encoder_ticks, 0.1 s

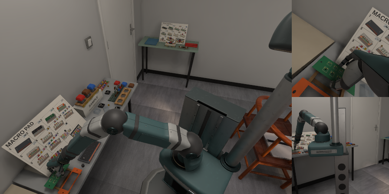R joints 50 59 81 0 18, 528 -512 796, 19 7 -98, 44 -90 2, 35, tips 15 11 125, 16 78 125, 6 44 67. Torso joints 617. Base. Camera 458 103 1691, -56 -51 -65, -68 74 1
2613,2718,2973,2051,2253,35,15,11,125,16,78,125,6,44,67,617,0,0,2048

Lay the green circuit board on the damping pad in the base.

2642,2675,3010,2058,2253,20,15,16,124,15,74,125,6,44,68,617,0,0,2048
